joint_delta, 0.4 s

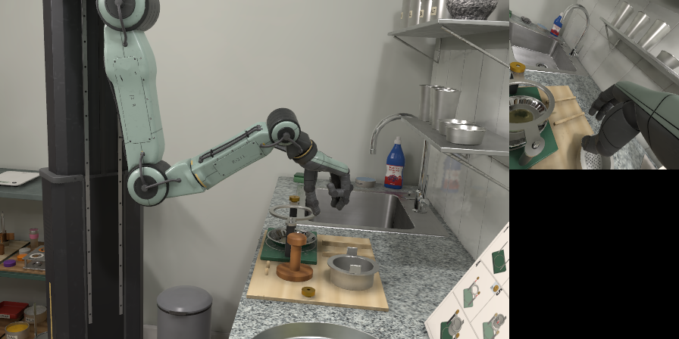R joints -44 2 121 24 -83 -29, 349 411 1089, 3 15 -99, 19 97 16, 44, tips 19 24 149, 30 87 150, 8 88 149, -13 49 80. Torso joints 833. Base. Camera 1224 -585 1466, -74 63 -22, 64 77 5

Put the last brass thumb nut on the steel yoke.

R605509428582464343499t500500500i500500500m500500500r500500500
